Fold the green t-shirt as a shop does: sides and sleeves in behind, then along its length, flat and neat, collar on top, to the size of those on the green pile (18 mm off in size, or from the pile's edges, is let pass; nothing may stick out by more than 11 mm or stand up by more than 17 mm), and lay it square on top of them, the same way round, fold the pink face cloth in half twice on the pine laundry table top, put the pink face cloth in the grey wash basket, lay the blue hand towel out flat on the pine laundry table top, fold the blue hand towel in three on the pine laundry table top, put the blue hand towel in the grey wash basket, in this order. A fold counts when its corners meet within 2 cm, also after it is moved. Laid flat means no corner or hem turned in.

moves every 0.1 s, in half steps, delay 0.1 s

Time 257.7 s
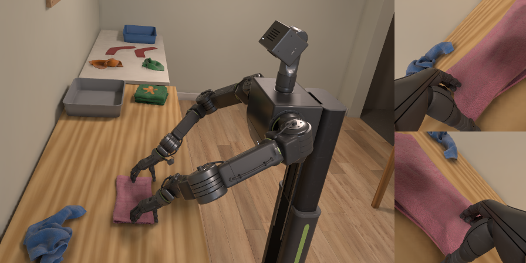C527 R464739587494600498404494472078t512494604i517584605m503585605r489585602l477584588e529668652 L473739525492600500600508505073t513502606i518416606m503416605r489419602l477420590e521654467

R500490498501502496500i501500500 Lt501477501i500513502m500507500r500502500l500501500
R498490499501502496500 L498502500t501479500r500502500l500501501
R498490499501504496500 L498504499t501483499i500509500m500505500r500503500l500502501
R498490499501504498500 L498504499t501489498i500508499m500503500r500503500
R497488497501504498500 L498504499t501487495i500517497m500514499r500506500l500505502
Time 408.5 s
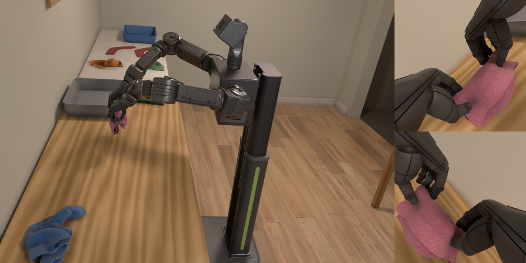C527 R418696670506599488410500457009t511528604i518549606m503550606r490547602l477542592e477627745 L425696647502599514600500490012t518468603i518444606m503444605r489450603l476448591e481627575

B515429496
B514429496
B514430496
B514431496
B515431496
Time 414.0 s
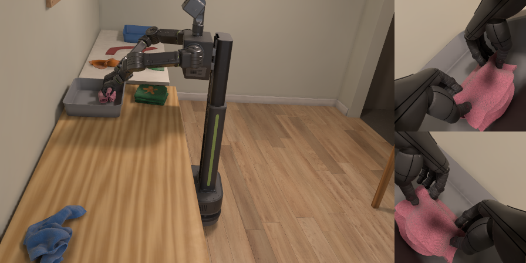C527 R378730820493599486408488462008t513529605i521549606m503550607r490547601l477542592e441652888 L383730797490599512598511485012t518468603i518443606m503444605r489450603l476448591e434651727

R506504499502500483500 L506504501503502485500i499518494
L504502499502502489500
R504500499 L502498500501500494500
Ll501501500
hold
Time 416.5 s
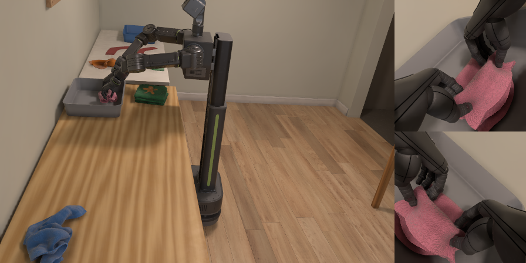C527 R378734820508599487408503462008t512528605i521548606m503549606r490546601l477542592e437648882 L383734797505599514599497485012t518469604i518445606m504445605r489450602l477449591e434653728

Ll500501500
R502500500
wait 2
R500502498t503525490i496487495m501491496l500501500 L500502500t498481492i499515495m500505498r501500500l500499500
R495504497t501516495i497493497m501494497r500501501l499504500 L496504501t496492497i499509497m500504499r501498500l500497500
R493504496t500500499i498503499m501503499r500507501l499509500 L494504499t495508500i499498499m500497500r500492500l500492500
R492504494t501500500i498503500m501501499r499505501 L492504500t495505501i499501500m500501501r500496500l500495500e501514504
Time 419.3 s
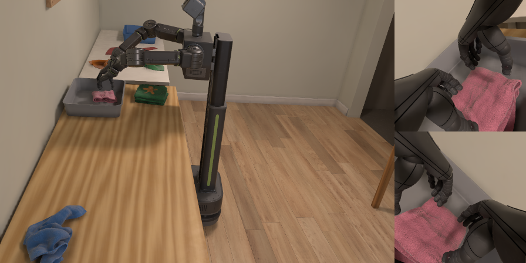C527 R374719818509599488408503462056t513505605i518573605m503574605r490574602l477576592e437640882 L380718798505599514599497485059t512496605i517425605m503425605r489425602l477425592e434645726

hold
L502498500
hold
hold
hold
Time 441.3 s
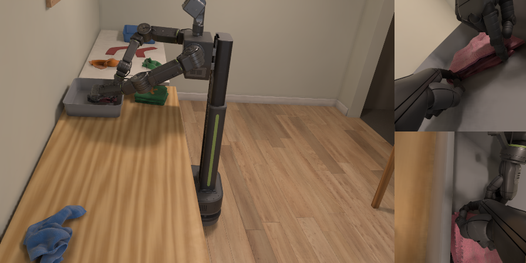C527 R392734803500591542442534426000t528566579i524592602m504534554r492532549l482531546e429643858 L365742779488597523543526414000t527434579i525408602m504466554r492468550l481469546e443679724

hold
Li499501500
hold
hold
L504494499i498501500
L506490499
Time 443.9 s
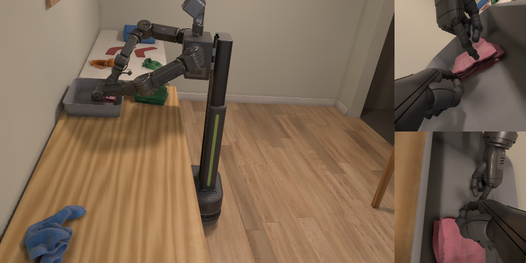C527 R389724799500591542442534426000t528566579i524592602m504534554r492532549l482531546e429637857 L373736769488597523543526414000t527434579i524408602m504466554r492468550l481469546e449674706

R492478502 L504496499
R493480504
R497486503
hold
hold
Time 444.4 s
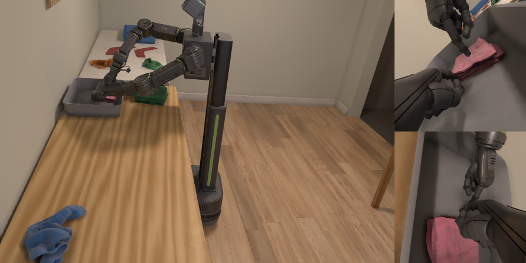C527 R387720799500591542442534426000t528566579i524592602m504534554r492532549l482531546e429635857 L374735769488597523543526414000t527434579i524408602m504466554r492468550l481469546e449674705

hold
R501482504494508501500 L506476501498494499500
R501464506490516500500 L509454502497490497500e493452477
R500450510484520500500 L513434501495486497500e491432469
R501446514484522500500 L515428501493484496500
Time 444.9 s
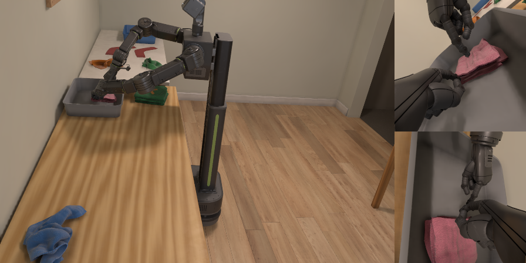C527 R387716799502592538437531429000t528566579i524592602m504534554r492532549l482531546e430634859 L374731769488597521547524415000t527434579i524408602m504466554r492468550l481469546e448671703

R502446516482526502500 L516426498493480496500
R503448520482528502500 L518426496492476494500
R504454524482528502500 L519430493494472493500
R503458528482530504500e508490527 L522434491494470491500e498400492
R506464534483532506500e518480543 L525438484494466491500e506408492
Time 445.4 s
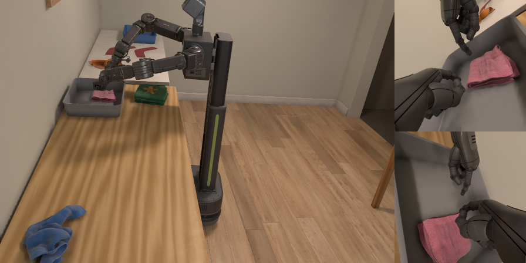C527 R387705803507597524423521439000t528566579i524592602m504534554r492532549l482531546e433628868 L378715768489598514562517423000t527434579i524408602m504466554r492468550l481469546e447651697

R507466539483532506500 L527440477494462491500
R513470546483532506500 L528442469494458491500
R514472550485532506500 L529444464494456491500
R515476554485530508500 L529450456494456491500
R515480556487528507500 L528458452494456491500
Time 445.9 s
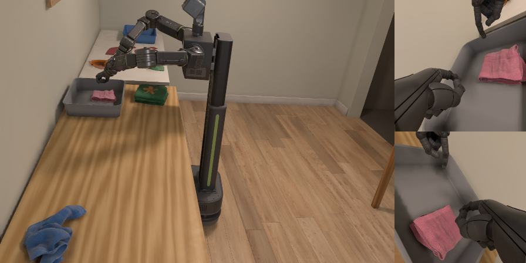C527 R389698812507599509410510458000t528566579i524592602m504534554r492532549l482531546e438625880 L383702761493600506583509445000t527434579i524408602m504466554r492468550l481469546e451635692

R518486557491526506500 L528466452496458491500
R517488556493524506500 L526474453496460491500
R516490552495520505500 L524480453498464492500
R516494550495518505500 L522486454498466492500e519488485
R515496546497516505500 L521492458499468494500
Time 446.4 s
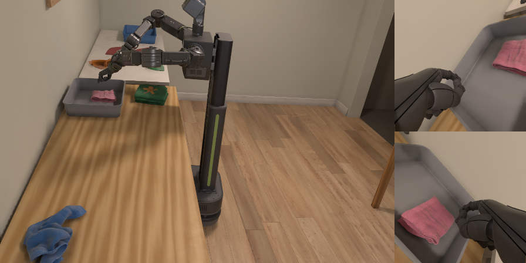C527 R392695824502600501403503476000t528566579i524592602m504534554r492532549l482531546e446625892 L389696750498600502596503473000t527434579i524408602m504466554r492468550l481469546e458632686

R514498542499514504500 L517496461497472495500
R509498529 L512498474497482497500
R505498513500504502500
hold
hold
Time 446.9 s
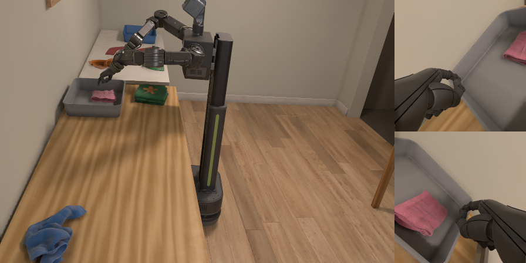C527 R394695831500600500401500483000t528566579i524592602m504534554r492532549l482531546e451626899 L392695743500600500599500489000t527434579i524408602m504466554r492468550l481469546e461631683

hold
Lt500502502
Lt499513514i499501501m500502510r500502504l501500501
Lt495536525i496502501m500491534r500504520l501503511
Lt491558524i495503502m499465548r498479548l500495533
Lt488561511i495503501m499445539r498449548l496467543
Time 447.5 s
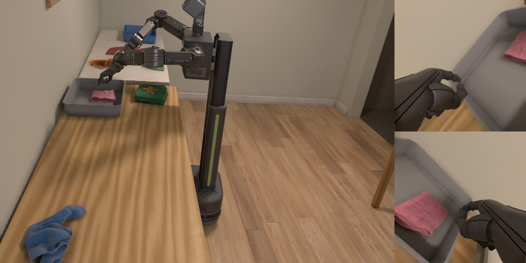C527 R394695831500600500401500483000t528566579i524592602m504534554r492532549l482531546e451626899 L392695743500600500599500489000t526447593i522408603m504468566r492471556l482470549e461631683

Lt489545500m499452519r498439530l493441527
Lt493524496m499475504l496451509
Lm500490499r500482498
Ll500491496
hold
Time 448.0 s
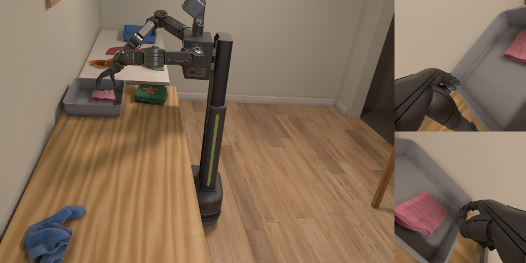C527 R394695831500600500401500483000t528566579i524592602m504534554r492532549l482531546e451626899 L392695743500600500599500489081t513509604i517411604m503413606r490412603l476417588e461631683

Rt500496504i499500500m500499502
Rt498481518i497499501m500498514r500498508l500499502
Rt493457526i495498502m500516541r499502530l501496516
Rt488438521i495497502m499541548r498532551l499511539
Rt488446509m499552535r498556544l494543542
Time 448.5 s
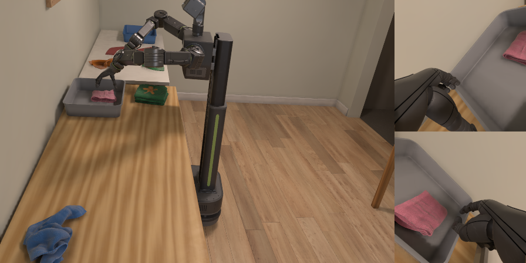C527 R394695831500600500401500483000t526549596i521592603m504532571r491528560l482529550e451626899 L392695743500600500599500489081t513510603i517411604m503410605r489410602l476412586e461631683

Rt491462499m499538513r499552522l492558523
Rt495480496m500521500l496547501
Rm500511499r500514498
Rt499496499l501508496
hold
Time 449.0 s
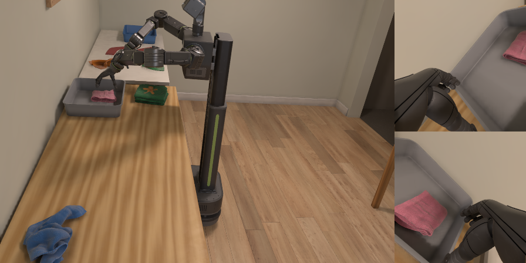C527 R394695831500600500401500483081t513491604i518589604m504586605r490586603l476586587e451626899 L392695743500600500599500489081t513510603i517411604m503410605r489410602l476412586e461631683

B500503500
B500507500
B499511500
B499515501
B498519501
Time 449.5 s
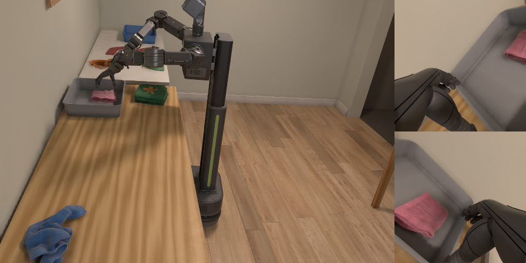C527 R394695829500600500401500483081t513489603i518589604m503589605r490590602l476588586e451626896 L392695741500600500599499489081t513510603i517411604m503410605r489410602l476412586e461631681

B498523501
B498527501
B498530501
B498534501
B497538501
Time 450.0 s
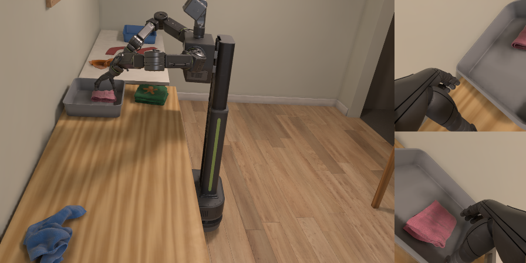C527 R396695815500600500401500483081t513489603i518589604m503589605r490590602l476588586e452626883 L393695727500600500599500489081t513510603i517411604m503410605r489410602l476412586e463631667

B497542501
L503498497 B497545501
B497548501
B496551502
B496553502
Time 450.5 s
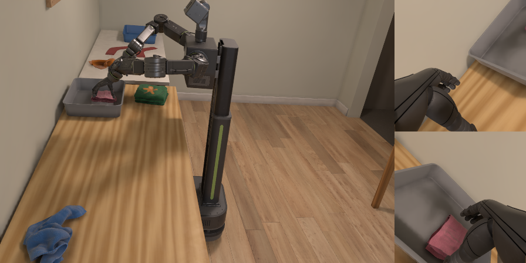C527 R398695791500600500402500483081t513489603i518589604m503589605r490590602l476588586e455626859 L396695704500600500599500490081t513510603i517411604m503410605r489410602l476412586e466631644

B496556502
B496559502
B495562502
B495564502
B495566502
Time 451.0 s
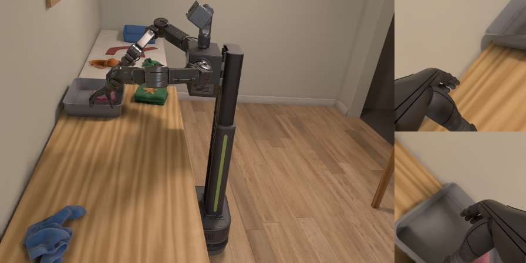C527 R402695759500600500402500482081t513489603i518589604m503589605r490590602l476588586e458626828 L400695672500600500600500490081t513510603i517411604m503410605r489410602l476412586e471631613

B496567502
B495568502
B495570502
B495571502
B495572502
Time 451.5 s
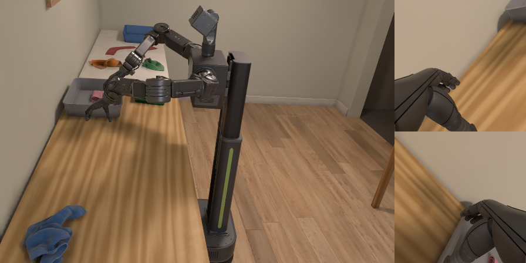C527 R406695722500600500402500481081t513489603i518589604m503589605r490590602l476588586e462626791 L406695634501600500600499491081t513510603i517411604m503410605r489410602l476412586e476631576

B494573502
B495573502
B495573502
B495573503
B494573503
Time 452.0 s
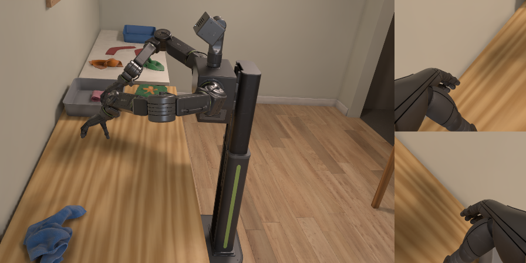C527 R411695681500600500402500480081t513489603i518589604m503589605r490590602l476588586e466626751 L411695594500600500600500492081t513510603i517411604m503410605r489410602l476412586e483631536

B495572502
B495571502
B495570502
B495569502
B495568502
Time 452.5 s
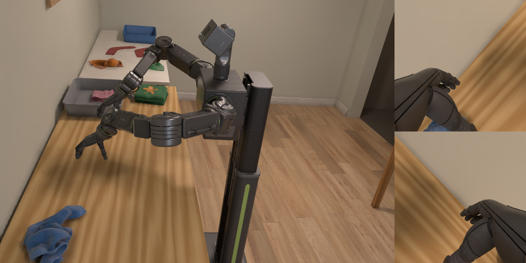C527 R417695641500600500402500479081t513489603i518589604m503589605r490590602l476588586e471626711 L418695554500600500600500493081t513510603i517411604m503410605r489410602l476412586e489631497

B495566502
B495564502
B496562502
B496560502
B496557502
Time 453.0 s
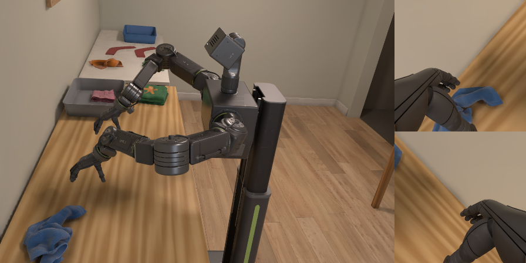C527 R422695605500600500402500479081t513489603i518589604m503589605r490590602l476588586e475626676 L423695517500600500600500493081t513510603i517411604m503410605r489410602l476412586e496631461

B496554502
B496552501
B496549501
B497545501
B497542502
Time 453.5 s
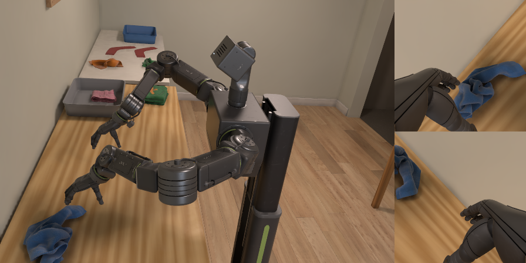C527 R426695575500600500402500478081t513489603i518589604m503589605r490590602l476588586e480626646 L428695488500600500600500494081t513510603i517411604m503410605r489410602l476412586e501631432

B497539501
B497535501
B498531501
B498527501
B499524501
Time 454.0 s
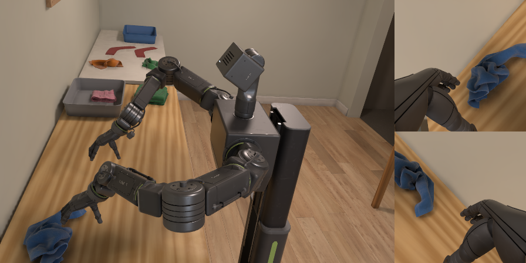C527 R430695554500600500403500478081t513489603i518589604m503589605r490590602l476588586e482626626 L432695467500600500600500495081t513510603i517411604m503410605r489410602l476412586e505631411

B499520501
B499516500
B499511500
B499507500
hold
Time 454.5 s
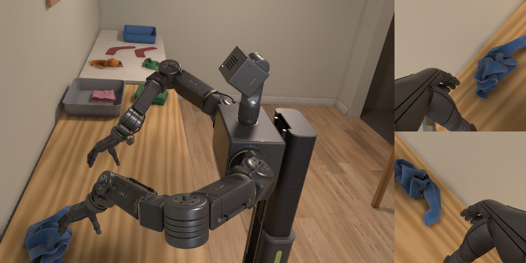C527 R431695544500600501403500477081t513489603i518589604m503589605r490590602l476588586e484626616 L434695457500600500600500495081t512510603i517411604m503410605r489410602l476412586e507631401

hold
hold
hold
hold
hold
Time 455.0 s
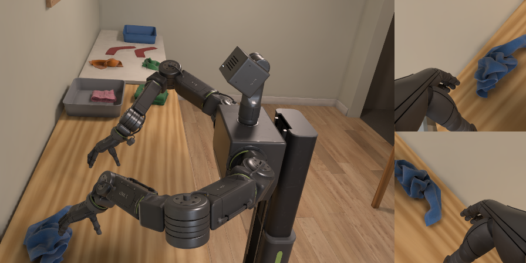C527 R431695544500600500403500477081t513489603i518589604m503589605r490590602l476588586e484626615 L434695457500600500600500495081t512510603i517411604m503410605r489410602l476412586e507631401

R492508494500498500500t500502500i500499500m500499500r500498500l500498501
R481518490t500508502i499496501m500498500r500494500l500496502
R472530484500496500500t500505501r500498500l500499501
R467536481500494500500t500506501i500494501m500495500r500496500l500499501
R461540476500494500500t500504500i500494500m500495500r500496500
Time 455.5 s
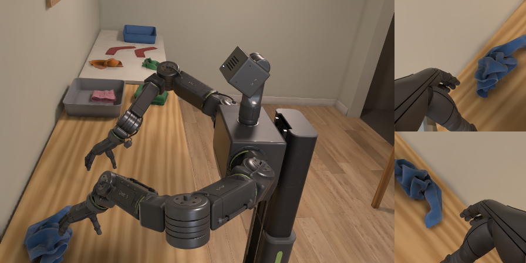C527 R428698542500600500403500476080t513495604i517586605m503588605r490586602l476585587e482628613 L434695456500600500600500495081t512510603i517411604m503410605r489410602l476412586e507631401

R459544475498494500500t500505500i500495500m500493500r500493500l500496502
R459550473498494500500t500504500i500496500m500495500r500496500l501493503
R460554470499494502500t500504500i500495500m500493500r500494500l501491504
R462554470500494502500t500505500i500495500m500490500r500491500
R466554471t500507500i500493500m500493500r500494500l500491502
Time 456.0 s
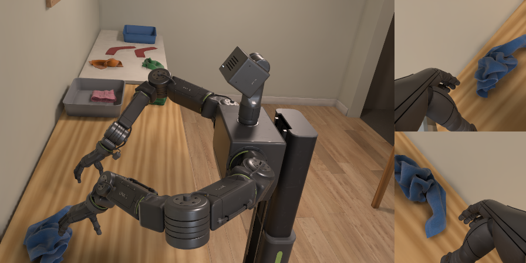C527 R419708536501600500404500471065t513501605i517578605m504579605r490579602l477579590e475634604 L434695456500600500600500495081t512510603i517411604m503410605r489410602l476412586e507631401

R471548474500496502500t500505500m500495500r500496500
R476544477t500506500i500495500m500495500r500495500
R481538482498498500500i500495500m500495500l500497499
R486532485498498500500t500504500i500495500m500495500r500495500l500497500
R491520490t500504500i500495500m500496500r500496500
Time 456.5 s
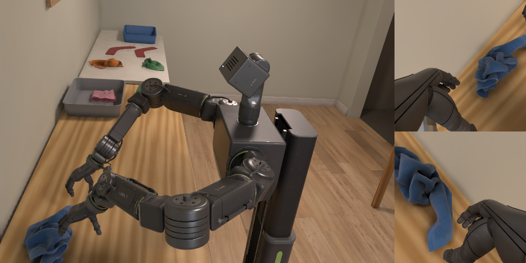C527 R412719531500600500405500469047t513509605i517569605m504569605r490570602l477569592e470641595 L434695456500600500600500495081t513510603i517411604m503410605r489410602l476412586e507631401

Rt500502500i500499500m500499500
Rt500510499i500495500m500497500l500499500
Rt500501500i500499500m500499500
Rt500506499i500496499m500497499
R502500501t500498500i500501500m500499500r500499500
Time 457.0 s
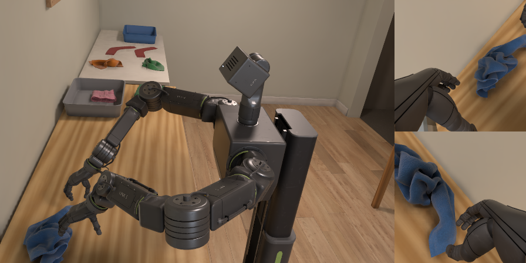C527 R410722529500600500405500468035t513517604i517563605m504565605r490566602l477567592e469643593 L434695456500600500600500495081t513510603i517411604m503410605r489410602l476412586e507631401

R500506498500498500500
R497512497500496500500i500501501r500498500l500499500
R494520493500494500500t500499500
R492526492500494502500i500499500l500499500
R492530492500494502500t500501500m500499500l500499500
